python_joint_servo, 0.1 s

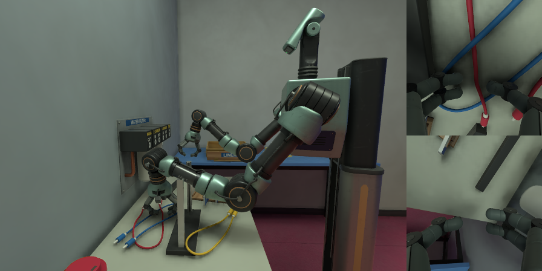R joints 38 -10 94 -6 -115 -39, 613 -166 151, 28 6 -96, 72 65 26, 31, tips 0 -25 129, 12 24 130, -12 24 130. L joints 29 1 81 13 -109 -153, 563 194 6, 1 -21 -98, 92 38 -7, 32, tips 0 25 129, 12 -24 130, -12 -24 130. Torso joints 621. Base. Camera 180 839 408, 32 -94 -13, -95 -32 -1
right.servo_j([0.660, -0.171, 1.638, -0.106, -2.006, -0.687])
right.gripper.move(0.031)
right.move_thumb(0.000, -0.025, 0.129)
right.move_index(0.012, 0.024, 0.130)
right.move_middle(-0.012, 0.024, 0.130)
left.servo_j([0.511, 0.011, 1.415, 0.230, -1.910, -2.670])
left.gripper.move(0.032)
left.move_thumb(0.000, 0.025, 0.129)
left.move_index(0.012, -0.024, 0.130)
left.move_middle(-0.012, -0.024, 0.130)
torso.move(0.621)
base.move(0.000, 0.000, 0.000)

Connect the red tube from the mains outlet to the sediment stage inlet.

right.move_thumb(0.000, -0.024, 0.129)
left.servo_j([0.517, 0.011, 1.421, 0.230, -1.917, -2.668])
left.move_thumb(0.000, 0.025, 0.130)
